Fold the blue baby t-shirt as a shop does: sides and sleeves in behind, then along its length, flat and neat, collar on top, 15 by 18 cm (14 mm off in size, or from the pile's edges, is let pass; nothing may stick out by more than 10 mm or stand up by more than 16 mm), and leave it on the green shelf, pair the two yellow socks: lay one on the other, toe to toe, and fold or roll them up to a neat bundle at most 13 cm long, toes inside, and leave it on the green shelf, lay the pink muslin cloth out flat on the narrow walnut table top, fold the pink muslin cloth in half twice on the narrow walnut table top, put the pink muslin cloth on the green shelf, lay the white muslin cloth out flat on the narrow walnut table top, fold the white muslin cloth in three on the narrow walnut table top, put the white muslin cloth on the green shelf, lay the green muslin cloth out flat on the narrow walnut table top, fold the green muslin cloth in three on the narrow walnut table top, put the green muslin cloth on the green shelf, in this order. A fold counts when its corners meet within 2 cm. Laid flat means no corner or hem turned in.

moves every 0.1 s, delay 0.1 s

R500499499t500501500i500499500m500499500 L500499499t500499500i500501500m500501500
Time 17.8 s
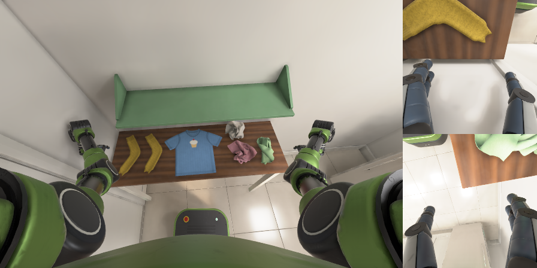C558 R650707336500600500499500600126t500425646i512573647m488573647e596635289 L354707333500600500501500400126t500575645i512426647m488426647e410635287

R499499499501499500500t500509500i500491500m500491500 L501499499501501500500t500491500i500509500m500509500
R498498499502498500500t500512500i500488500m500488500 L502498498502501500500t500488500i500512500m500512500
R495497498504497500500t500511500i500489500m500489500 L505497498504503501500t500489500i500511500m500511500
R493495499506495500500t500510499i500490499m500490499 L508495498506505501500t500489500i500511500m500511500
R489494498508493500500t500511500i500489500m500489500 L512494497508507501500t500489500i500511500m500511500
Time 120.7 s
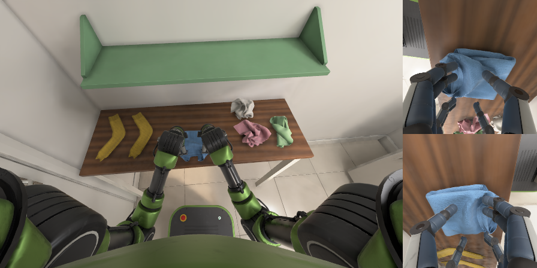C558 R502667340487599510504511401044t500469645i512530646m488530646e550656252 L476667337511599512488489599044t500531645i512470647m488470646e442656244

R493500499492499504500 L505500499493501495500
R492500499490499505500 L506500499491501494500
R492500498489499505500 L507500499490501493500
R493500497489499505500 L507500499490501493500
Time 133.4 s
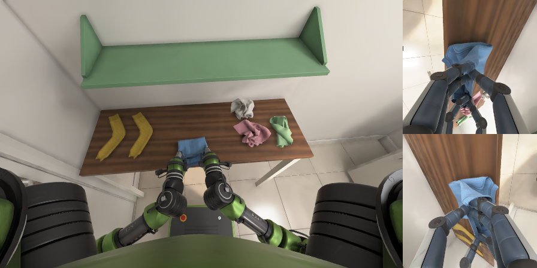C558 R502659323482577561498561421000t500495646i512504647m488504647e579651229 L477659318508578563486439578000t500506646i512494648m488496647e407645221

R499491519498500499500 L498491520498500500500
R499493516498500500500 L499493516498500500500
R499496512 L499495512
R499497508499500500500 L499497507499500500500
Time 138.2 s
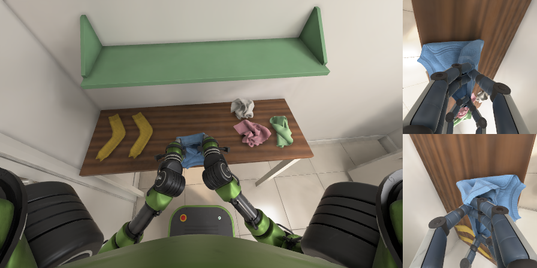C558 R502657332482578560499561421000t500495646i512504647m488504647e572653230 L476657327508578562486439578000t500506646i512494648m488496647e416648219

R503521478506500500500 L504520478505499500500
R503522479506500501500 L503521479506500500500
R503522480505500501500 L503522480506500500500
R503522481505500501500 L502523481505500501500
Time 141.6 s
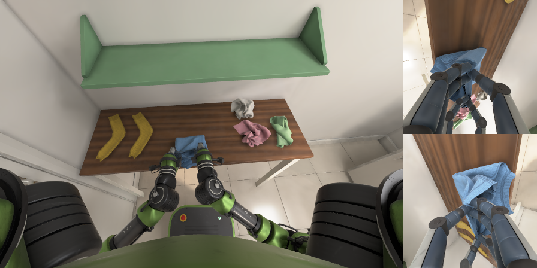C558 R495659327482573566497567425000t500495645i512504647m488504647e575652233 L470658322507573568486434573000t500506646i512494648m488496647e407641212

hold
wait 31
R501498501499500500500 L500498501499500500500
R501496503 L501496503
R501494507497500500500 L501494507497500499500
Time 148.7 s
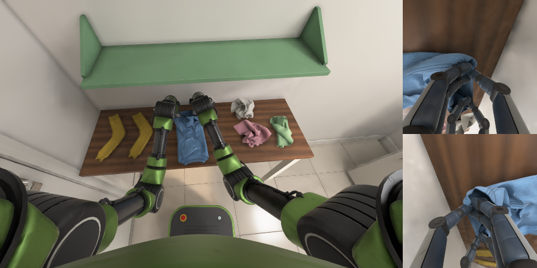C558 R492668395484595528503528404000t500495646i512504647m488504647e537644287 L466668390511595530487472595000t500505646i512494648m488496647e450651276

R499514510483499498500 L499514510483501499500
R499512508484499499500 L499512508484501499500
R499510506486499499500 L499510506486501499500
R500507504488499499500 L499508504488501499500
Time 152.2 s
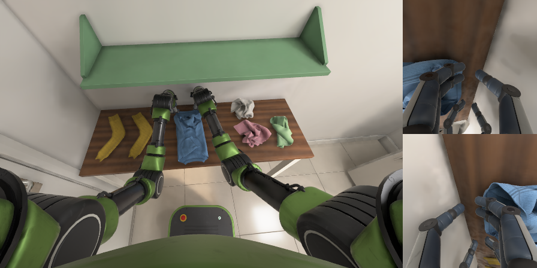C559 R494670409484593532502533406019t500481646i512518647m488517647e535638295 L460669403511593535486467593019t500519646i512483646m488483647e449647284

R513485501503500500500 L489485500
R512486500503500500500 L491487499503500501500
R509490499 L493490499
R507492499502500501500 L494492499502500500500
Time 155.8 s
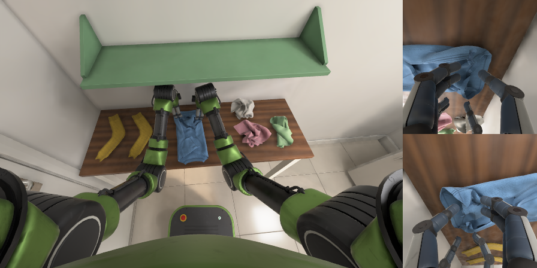C559 R496665386487599500505501400037t500472646i512527647m488527647e536640294 L468664389513599505488497599029t500523646i512477647m488477647e452644290

R502501514492499498500 L499503500
R503501515491499498500 L499504499499500502500t500501500
R503502516490500497500 L499506499499500502500
R503502514489500497500 L500507500498500502500
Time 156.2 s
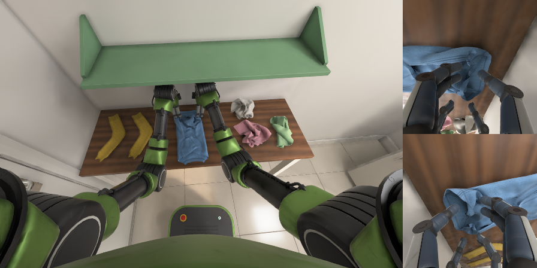C559 R497665390489599492505492400037t500472646i512527647m488527647e534634302 L468666389512599504488498599028t500523646i512478646m488478647e452644290

R503503512489499497500 L500507500498500502500
R503504510489499497500 L500508500
R503505508489499497500 L500509499499500502500
R503506505490499497500 L500510499499500502500
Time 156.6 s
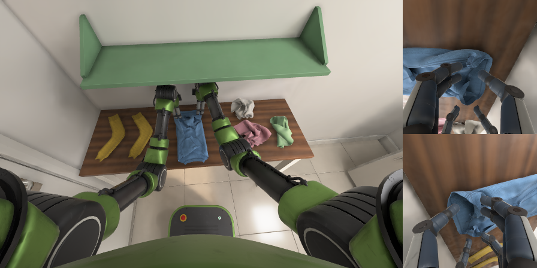C559 R498667394492597479506479402037t500472646i512527647m488527647e532626310 L467668389510599502488499599028t500523645i512478646m488478647e452644290

R502507502491500498500 L500510499
R502509499493500498500 L500510499
R502511498495500499500 L501510499500500501500
R501512497496499499500 L501510499500500501500
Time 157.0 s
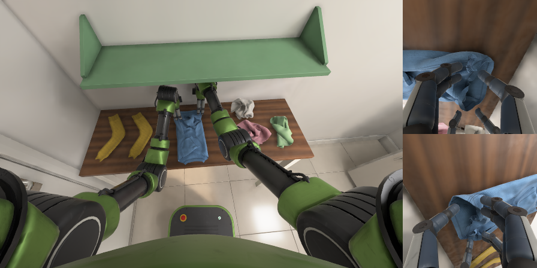C559 R498669395495595469505470405037t500472646i512527647m488527647e531620314 L467672389508600501488500599028t500523645i512478646m488478647e453644290

R501511497497499499500 L501508499
R501508497 L500506499500500501500
R501506497499500499500 L500504499
hold
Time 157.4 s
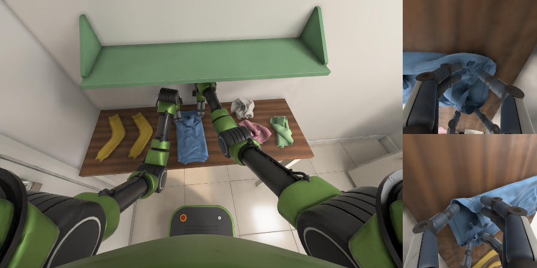C559 R499673394496594466506466406037t500472646i512527647m488527647e531619315 L467675389507600501488500599028t500523645i512478646m488478647e453644289

L501501499
hold
hold
L500499499
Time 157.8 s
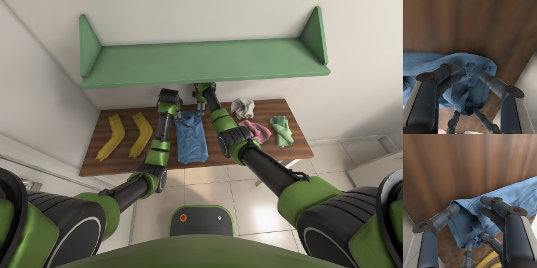C559 R499674394496594466506466406037t500472646i512527647m488527647e531619315 L467675389507600501488500599028t500523645i512478646m488478647e453645289

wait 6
R501498498t500505500i500495500m500495500 Lt500495500i500505500m500505500
hold
R501498497t500505500i500495500m500495500 L501500499m500505500
Rt500505500i500495500m500495500 Lt500495500i500505500m500505500
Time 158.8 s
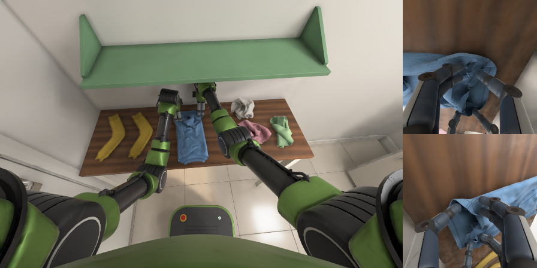C559 R499673394496594466506466406029t500477646i512522647m488522647e531620315 L467675389507600501488500599020t500519645i512482647m488482647e453645289

R500499497t500505500i500495500m500495500 Lt500495500i500505500m500505500
R500498497t500505500i500495500m500495500 L501499499t500495500i500505500m500505500
Rt500505500i500495500m500495500 L501499499t500495500i500505500m500505500
R501498497t500505500i500495500m500495500 Lt500495500i500505500m500505500
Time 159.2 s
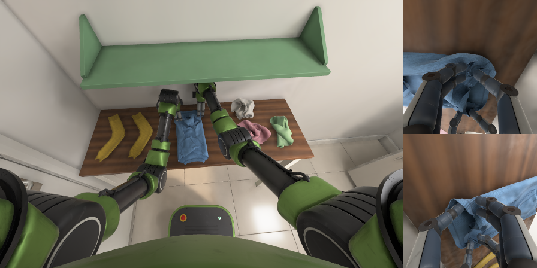C559 R499673393496594466506466406018t500482646i512517647m488517647e531620314 L468675389507600501488500599009t500513645i512487647m488487647e453645289

R501499497t500505500i500495500m500495500 L501499499t500495500i500505500m500505500
R501499496t500505500i500495500m500495500 Lt500495500i500505500m500505500
Rt500505500i500495500m500495500 L502500500t500495500i500506500m500505500
R500499497t500505500i500495500m500495500 Lt500495500i500506500m500505500
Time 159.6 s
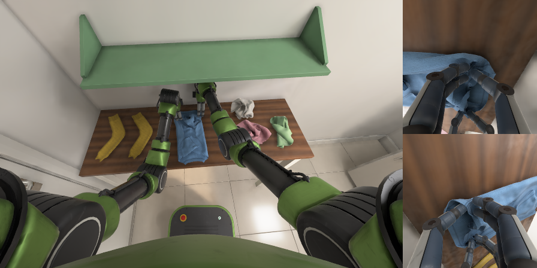C559 R499673393496594466506466406005t500489646i512511647m488511647e531621314 L468675389507600501488500599000t500508646i512493647m488493647e453645289

Rt500505500i500494500m500494500 Lt500495500i500506500m500506500
R500499498t500505500i500494500m500494500 Lt500494499i500507499m500507499
Rt500505500i500494500m500494500 Lt500493497i500507497m500506497
Rt500505500i500494500m500494500 Lt500483491i500514493m500514493
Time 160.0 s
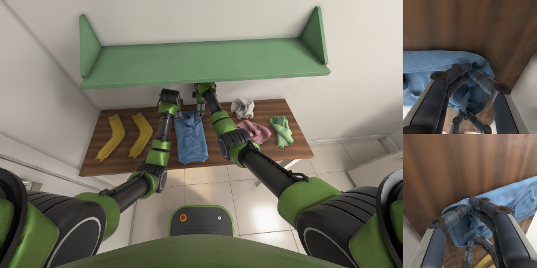C559 R499673392496594466506466406000t500493646i512507648m488506647e531621313 L468676389507600501488500599000t500507647i512494648m488494648e453644289

Ri500496499m500496499 L500499499t500475485i500520489m500520489
R501499499t500511495i500490496m500491496 Lt500474484i500522488m500521489
Rt500521489i500483492m500484492 Lt500475485i500521489
Rt500526484i500478488m500479489 Lm500517491
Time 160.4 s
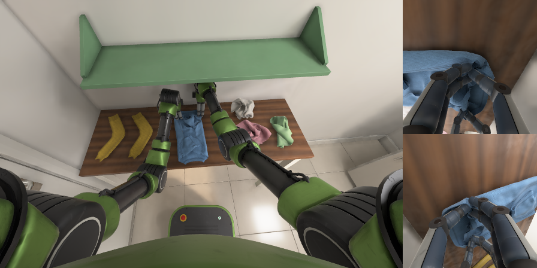C559 R499673392496594466506466406000t500494647i512506648m488504647e531621313 L468675389507600501488500599000t500505645i512495647m488501645e453644289

hold
hold
hold
hold
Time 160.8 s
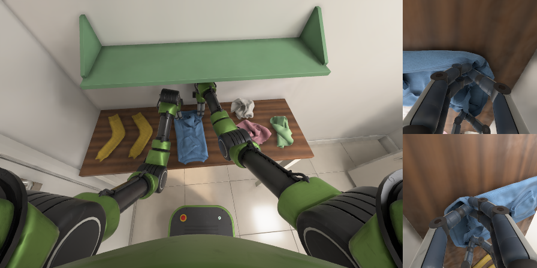C559 R499673392496594466506466406000t500495646i512505648m488503647e531621313 L468675389507600501488500599000t500505645i512495647m488501645e453644289

hold
hold
hold
hold
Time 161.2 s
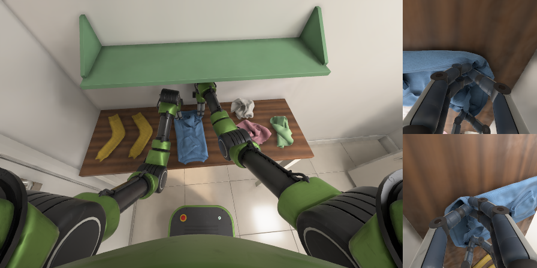C559 R499673392496594466506466406000t500495646i512505648m488503647e531621313 L468675389507600501488500599000t500505645i512495647m488501645e453644289

hold
R500498499 L500498499
R501497499502500500500 L500497499
R501496499503500501500 L499494499501500500500
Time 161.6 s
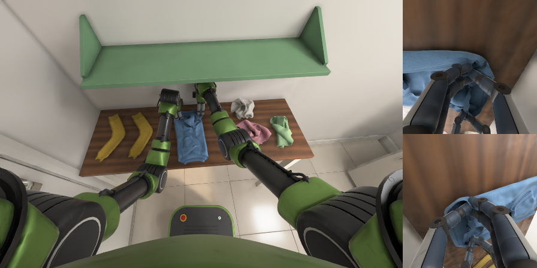C559 R499673392496594466506466406000t500495646i512505648m488503647e531621313 L468675389507600501488500599000t500505645i512495647m488501645e453644289

R502495499505500501500 L499492500502500500500
R502493500507500501500 L497490500503500501500
R503492501509501501500 L496489500503500501500
R504492501510501501500 L494487500503500501500
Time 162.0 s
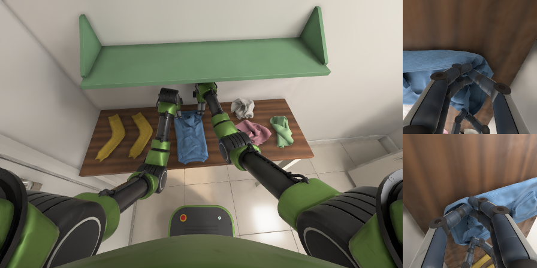C559 R500671393495596473506473404000t500495645i512505648m488503647e532625310 L467673389507600503488498599000t500505645i512495647m488501645e453645289

R505491502512501501500 L493487501504500500500
R506492502512500501500 L492489501504500500500
R506493503513500501500 L491491501504499500500
R507496503512500501500 L490494501
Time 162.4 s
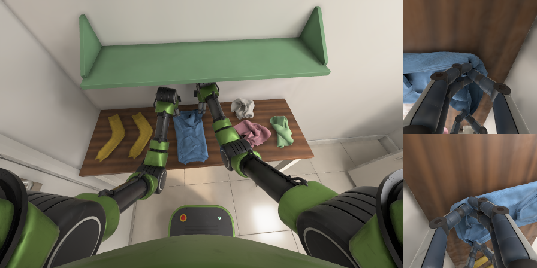C559 R501669394494599485505486401000t500495645i512505648m488503647e534630305 L465669390507600507488494599000t500505645i512495647m488501645e452645288

R507498504511500500500 L489496502502500500500
R508498505509501500500 L487498503502500500500
R509499506508501500500 L486499503
R510499507507501501500 L484499503
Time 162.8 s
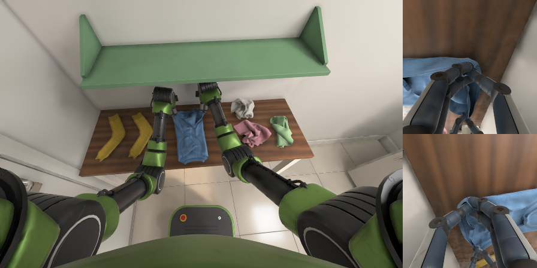C559 R503668396494600496505497400000t500496645i512505648m488503647e536634302 L461668391507599509488491599000t500505645i512495647m488501645e450645288

R511500507507500501500 L483500503
R511500507507500501500 L482500503
R511501507506500500500 L483501503
R510502506505500500500 L485501502
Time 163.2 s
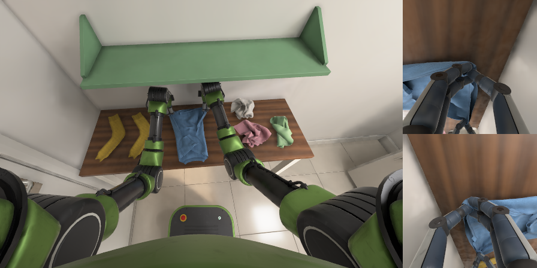C559 R507669399493600504505504400000t500496645i512505648m488503647e538636300 L455669392507599510488491599000t500505645i512495647m488501645e449645288

R508501505505500500500 L486501502
R506501504 L490501501
R505500503 L493500501
hold
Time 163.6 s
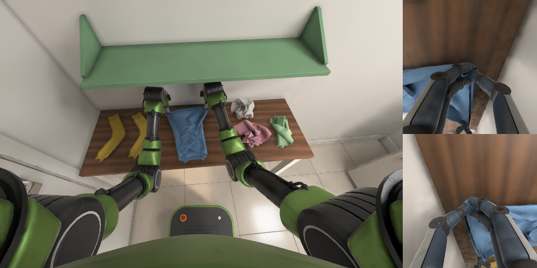C559 R509669401493599508505508400000t500496645i512505648m488503647e539637299 L452669393507599510488491599000t500505645i512495647m488501645e447645289

R502500500501500500500 L498499500
hold
hold
hold
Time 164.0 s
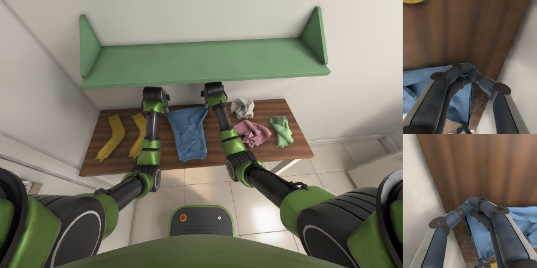C559 R509669401493599508505509400000t500496645i512505648m488503647e539637299 L451669393507599510488491599000t500505645i512495647m488501645e447645289

hold
hold
hold
hold
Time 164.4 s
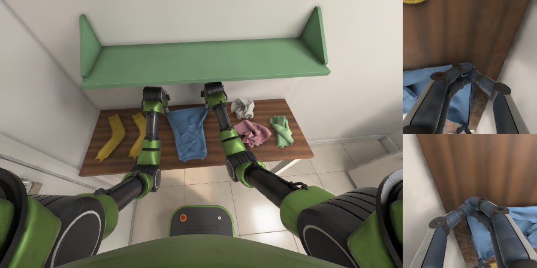C559 R509669401493599508505509400000t500496645i512506648m488503647e539637299 L451669393507599510488491599000t500505645i512495647m488501645e447645289

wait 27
R500500499 L500501499
R500502500 L500503499
R500505500500500501500 L500506499
R500508501 L500508500
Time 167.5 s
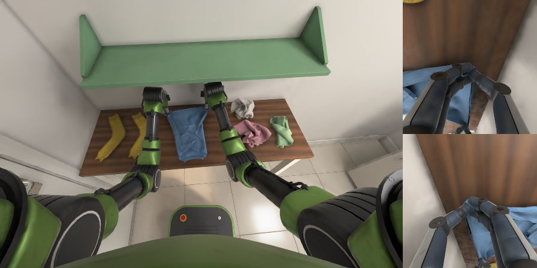C559 R509670401493599508505509400000t500496645i512506648m488503647e539637299 L451670393507599510488491599000t500505645i512495647m488501645e447645289

R500510501 L501510501
R499512502500500501500 L501511501500500499500
R497510502500500502500 L502510501
R496507503 L502507502500500498500
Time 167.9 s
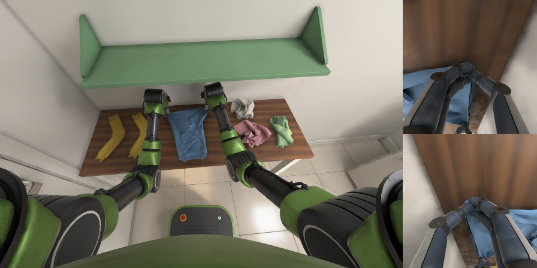C559 R509674402491599508505508400000t500496645i512506648m488503647e539637299 L451674394507599509488492599000t500505645i512495647m488501645e447645288

R493501503500500502500 L505502503501500498500
R490498503500500502500 L508498504501500497500
R487495502500500503500 L512495504
R485494502500500503500 L515493504500500497500
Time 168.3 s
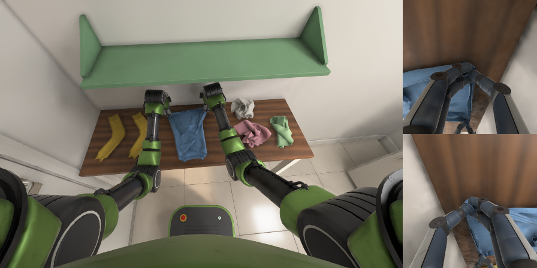C559 R506674403489599508504508400000t500496645i512506648m488503647e538636300 L453674395510599510488491599000t500505645i512495647m488501645e447645289

R483494502500500503500 L517493505
R483494502500500503500 L517494505500500497500
R483495502500500503500 L517496505500500497500
R484497502500500504500 L516498504501500496500
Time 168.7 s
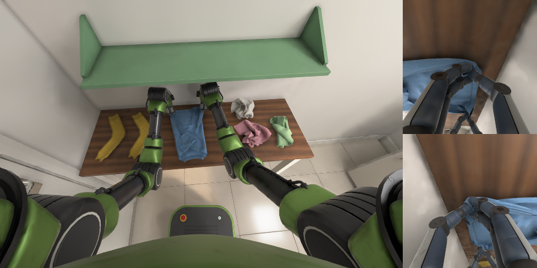C559 R500673404486599508504508400000t500496645i512506648m488503647e536634302 L458673397513599510487492599000t500505645i512495647m488501645e449644291

R484499502500500504500 L516498504501500496500
R484499502500500504500 L516499504501500496500
R484499501500500504500 L515499504500501497500
R485500500 L515500503500501497500
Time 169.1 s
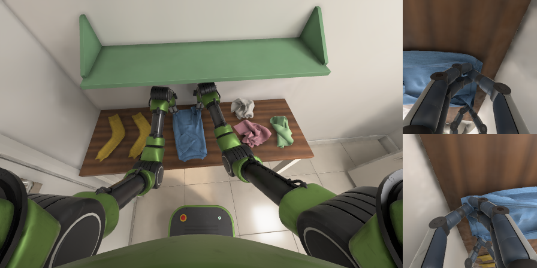C559 R495672405482598507504508400000t500496645i512506648m488503647e535633303 L463672399517598510487492599000t500505645i512495647m488501645e450643292

R486502500500500503500 L514501503
R488503500 L513503502501500498500
R490504499 L511504501
R492505498500500501500 L508505500
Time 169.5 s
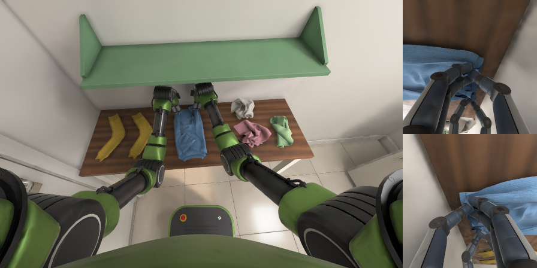C559 R491673405480598507504508400000t500496645i512506648m488503647e533632303 L468673400519598511488492599000t500505645i512495647m488501645e451642293

R494504498 L506504499500500499500
R496503499 L504503499
L503502499
R499500499
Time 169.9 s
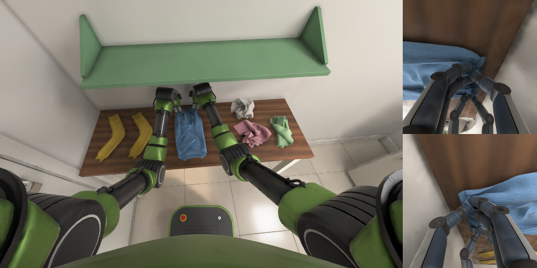C559 R489675405479598507504508400000t500496645i512506648m488503647e533632303 L469675400520597511487492599000t500505645i512495647m488501645e451643293

hold
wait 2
R502499499 L499498499
R503498499 L498498499
R506497499 L496497498500500501500
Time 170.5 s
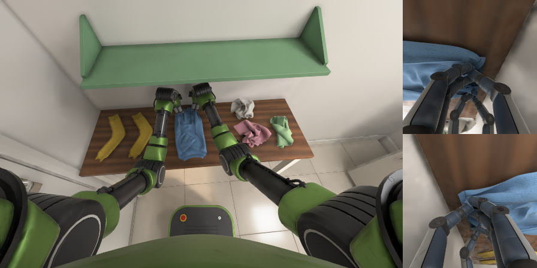C559 R489675405479598507504508400000t500496645i512506648m488503647e533632303 L469675400520597511487492599000t500505645i512495647m488501645e451643293

R508496499500500499500 L494496498
R510495498500500498500 L491495497500500502500
R512494498 L488494496500500502500
R515494498500500497500 L486494495500500503500
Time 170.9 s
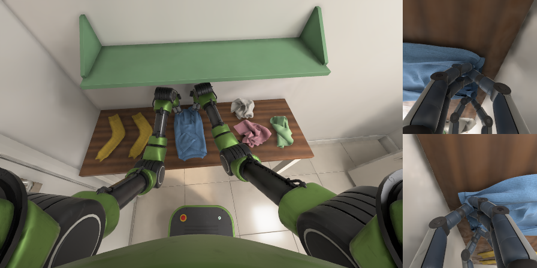C559 R491674405480598507504508400000t500496645i512506648m488503647e534632303 L467674399519598510488492599000t500505645i512495647m488501645e450643292

R517494498500500497500 L484494495500500503500
R518495498500500497500 L484494495500499503500
R519495498501500497500 L483495495499499504500
R520497497500500496500 L483497495499500504500
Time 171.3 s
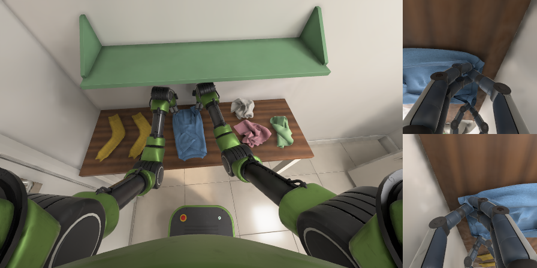C559 R496672405483598507504508400000t500496645i512506648m488503647e536633302 L462672398516598510487491599000t500505645i512495647m488501645e449643292

R520498497500500496500 L482498494499500504500
R521500496500500496500 L481500493500500504500
R522501496500500496500 L480501493500500504500
R522502496501500496500 L481502493500500504500
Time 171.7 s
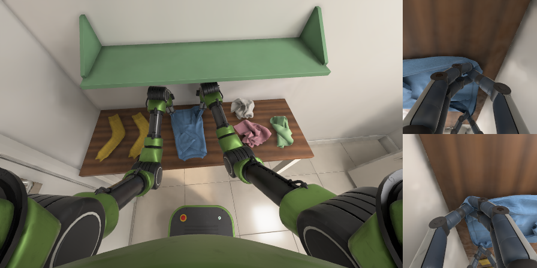C559 R503672404487599507504508400000t500496645i512506648m488503647e538635301 L456672396511599510488492599000t500505645i512495647m488501645e448644290

R519502496501500496500 L483502494500500504500
R514504497 L487504495500500504500
R508505498500500497500 L492505497
R504507499 L497507498
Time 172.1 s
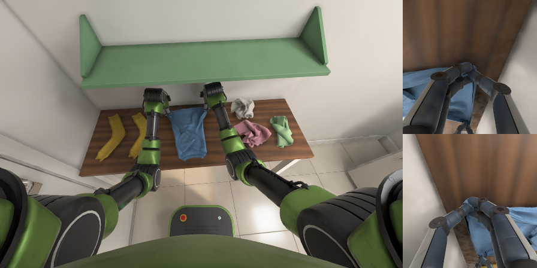C559 R509673403491599508505509400000t500496645i512506648m488503647e539636300 L450673395507599510488491599000t500505645i512495647m488501645e447645289

R502508499 L499508499
R501508499 L500508499
R501506499 L500506499
hold
